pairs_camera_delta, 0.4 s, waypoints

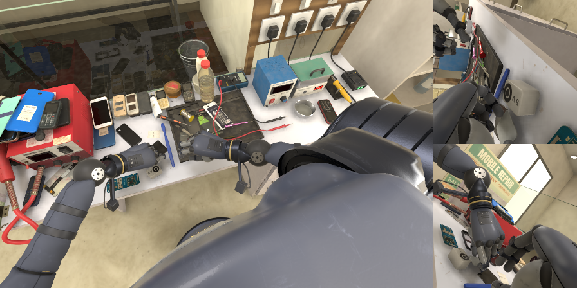R -90 36 630, -63 23 74, -75 -44 -50, 18, tips 15 30 124, 24 63 125, 7 63 125, -10 40 66, -22 39 59. L -231 46 710, -11 -10 99, -97 21 -9, 20, tips 17 -22 107, 17 -70 108, 6 -43 68, -9 -40 61, -21 -39 55. Base. Head -35 62. Camera 661, 0 -46 -89

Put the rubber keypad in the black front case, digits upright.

R: position x=+0 y=+0 z=+0 grip=+1 thumb thumb_x=+0 thumb_y=+0 thumb_z=+0 index index_x=+0 index_y=+0 index_z=+0 middle middle_x=+0 middle_y=+0 middle_z=+0 ring ring_x=+0 ring_y=+0 ring_z=+0 little little_x=+0 little_y=+0 little_z=+0 | L: position x=-10 y=-8 z=-17 rotation rx=-6.3 ry=-0.5 rz=-12.1 grip=-3 thumb thumb_x=+0 thumb_y=-1 thumb_z=-1 index index_x=+1 index_y=+4 index_z=-2 middle middle_x=+0 middle_y=+0 middle_z=+0 ring ring_x=-1 ring_y=-2 ring_z=-2 little little_x=+0 little_y=-1 little_z=-1 | base forward=+0 left=+0 turn_left=+0.0
